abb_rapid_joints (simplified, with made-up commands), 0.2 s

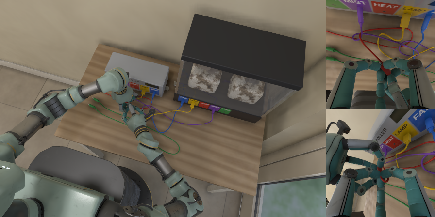R joints 17 32 -52 113 12 -31 -141, 492 -15 97, 71 65 -28, -22 -17 -96, 2, tips 0 -9 132, 8 5 133, -7 5 133. L joints 52 7 -56 86 99 -137 -123, 508 6 89, 3 -4 -100, 59 -81 5, 8, tips 0 15 132, 7 -5 132, -11 -6 131. Torso joints 435. Base. Camera 138 -257 1101, 36 8 -93, 29 -96 4
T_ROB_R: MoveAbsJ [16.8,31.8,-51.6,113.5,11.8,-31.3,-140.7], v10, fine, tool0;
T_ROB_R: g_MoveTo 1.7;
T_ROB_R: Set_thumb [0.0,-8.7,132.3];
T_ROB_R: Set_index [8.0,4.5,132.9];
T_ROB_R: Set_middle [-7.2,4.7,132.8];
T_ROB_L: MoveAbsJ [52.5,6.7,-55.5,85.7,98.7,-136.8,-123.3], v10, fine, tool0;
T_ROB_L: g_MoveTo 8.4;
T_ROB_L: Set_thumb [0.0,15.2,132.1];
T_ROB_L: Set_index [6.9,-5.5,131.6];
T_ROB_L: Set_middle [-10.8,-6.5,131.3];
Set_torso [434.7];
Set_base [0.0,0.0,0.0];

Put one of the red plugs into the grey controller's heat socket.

T_ROB_R: MoveAbsJ [17.0,31.8,-51.8,113.3,12.0,-31.4,-140.7], v10, fine, tool0;
T_ROB_R: g_MoveTo 5.8;
T_ROB_R: Set_thumb [0.0,6.3,120.8];
T_ROB_R: Set_index [-11.6,-6.5,114.4];
T_ROB_R: Set_middle [11.6,-6.4,114.4];
T_ROB_L: MoveAbsJ [52.6,6.8,-55.6,85.9,98.9,-136.9,-123.2], v10, fine, tool0;
T_ROB_L: g_MoveTo 5.9;
T_ROB_L: Set_thumb [0.0,15.2,133.1];
T_ROB_L: Set_index [7.9,-5.5,131.6];
T_ROB_L: Set_middle [-10.8,-6.5,132.3];
Set_base [0.0,-0.1,0.0];
